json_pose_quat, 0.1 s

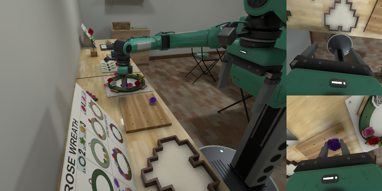R 641 -304 123, 0 0 -100, -26 -97 0, 39. L 409 200 326, 0 0 -100, 0 -100 0, 110. Camera 715 477 520, -19 -84 -51, -98 22 1
{"right": {"position": [0.641, -0.304, 0.123], "rotation": [0.000, -0.991, 0.132, -0.002], "gripper": 0.039}, "left": {"position": [0.409, 0.200, 0.326], "rotation": [0.000, -1.000, 0.000, 0.001], "gripper": 0.110}}

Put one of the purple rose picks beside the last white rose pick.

{"right": {"position": [0.644, -0.358, 0.124], "rotation": [-0.001, -0.991, 0.132, -0.001], "gripper": 0.034}, "left": {"position": [0.409, 0.199, 0.326]}}
